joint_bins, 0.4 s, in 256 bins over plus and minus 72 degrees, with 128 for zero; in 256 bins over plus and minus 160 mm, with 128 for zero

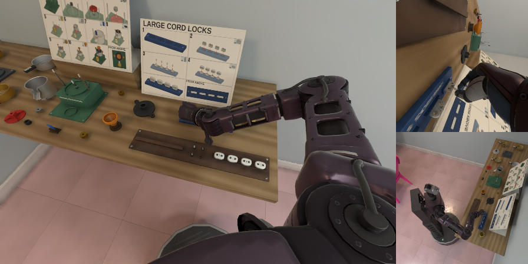R joints 75 52 -111 112 -9 -47 38, 553 -172 49, 70 -38 -60, 51 86 5, 0, tips 13 33 104, 13 48 105, 5 37 61, -8 34 54, -18 33 48. Torso joints 640. Base. Head -22 54. Camera 118 -30 550, 54 -22 -81, -38 -93 0

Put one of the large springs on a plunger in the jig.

128 128 128 128 128 128 128 0 128 128 128 128 128 128 128 128 128 128 128 128 128 128 128 128 128 128 128 128 128
